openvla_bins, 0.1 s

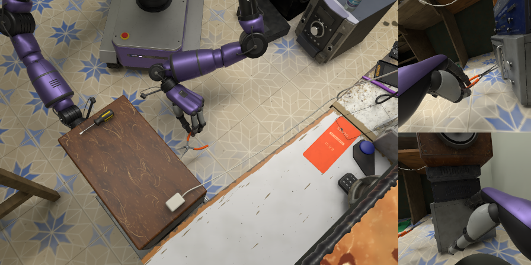R -344 116 1353, 81 42 40, 8 60 -80, 168, tips 26 -19 216, 37 180 219, 8 183 219, -22 184 213, -49 181 180. L -38 -11 1471, 16 76 63, -83 -24 51, 6, tips 27 -65 217, 41 -98 219, 12 -97 219, -18 -75 98, -39 -73 89. Camera 1509, 4 -37 -93

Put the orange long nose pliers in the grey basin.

128 128 128 128 128 128 255 128 128 128 128 128 128 128 128 128 128 128 128 128 128 128 138 119 126 128 128 128 0 128 128 128 128 128 128 128 128 128 128 128 128 128 128 128
